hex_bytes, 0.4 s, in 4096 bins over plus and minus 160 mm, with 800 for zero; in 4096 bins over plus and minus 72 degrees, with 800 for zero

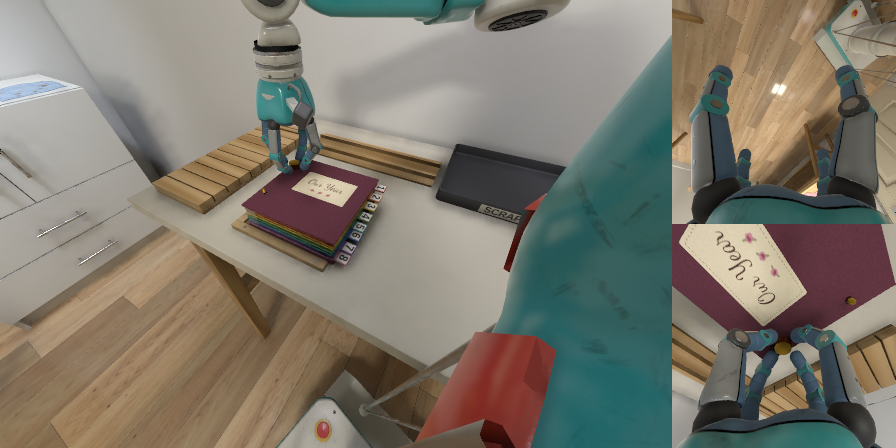R -73 204 347, -1 100 1, -93 -1 37, 25, tips 0 -19 123, 19 0 124, 0 19 123, -19 0 123. L -519 -98 -222, 0 100 -1, 70 1 71, 126, tips 0 73 123, 73 0 123, 0 -73 123, -73 0 123. Base. Head -45 46. Camera 248, 0 72 70, 100 0 0

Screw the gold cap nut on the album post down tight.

8097FD7FE7F5805256CC6800800800800800800800800800800800800800800800800800800000800800800800800800800800800800800800800800800800800
